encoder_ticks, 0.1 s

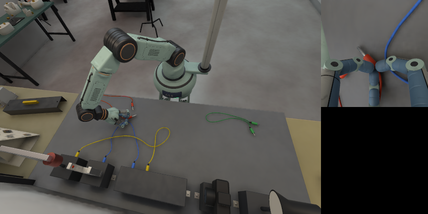R joints 38 39 87 16 83 8, 329 -224 9, -35 50 -79, 45 -65 -61, 6, tips 0 -10 130, 10 5 132, -10 5 132. Torso joints 205. Base. Camera 683 114 753, -51 -18 -84, -18 98 -9
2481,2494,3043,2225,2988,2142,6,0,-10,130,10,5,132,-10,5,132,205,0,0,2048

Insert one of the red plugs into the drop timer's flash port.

2481,2494,3043,2225,2989,2143,0,0,-8,130,4,2,128,-4,2,128,205,0,0,2048
